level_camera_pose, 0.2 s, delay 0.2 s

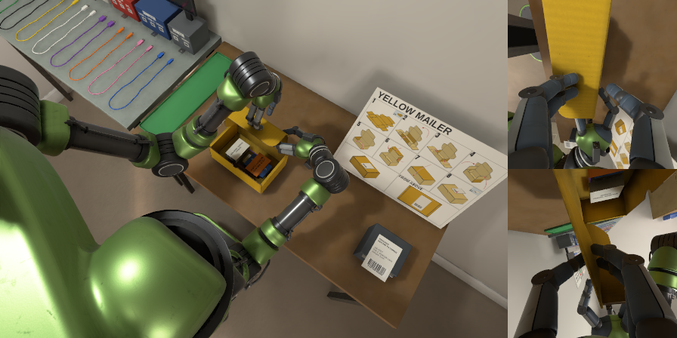R 60 787 431, -77 37 52, -60 -17 -78, 4, tips 0 -12 142, 12 5 145, -12 12 145. L 17 721 456, -5 100 -7, 62 9 78, 40, tips 0 29 145, 12 -28 146, -12 -28 146. Base. Camera 1757, -1 93 38, 100 2 0
R515697358423537552440483422004t500500500i500500500m500500500 L504680364495600493562509578040t500500500i500500500m500500500 B500500500

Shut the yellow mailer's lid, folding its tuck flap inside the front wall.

R515698358423537552439483422000t500515493i500484492m500488495 L504681364494600493562509578042i500499500m500499500
